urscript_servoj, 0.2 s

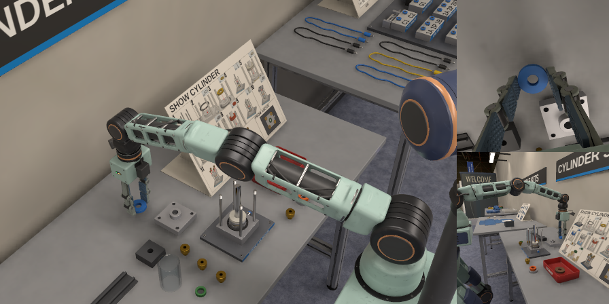R joints -8 75 -20 35 20 72 -1, 727 20 52, 0 -1 -100, -5 -100 1, 44. Torso joints 370. Camera -104 858 1289, 40 -62 -67, -85 -53 -1
servoj([-0.1365, 1.3063, -0.3546, 0.6122, 0.3499, 1.2596, -0.0208])
rq_move(173)
set_torso([0.370])

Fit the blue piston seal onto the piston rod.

servoj([-0.1645, 1.1475, -0.3575, 0.8438, 0.3387, 1.1987, -0.0654])
rq_move(188)
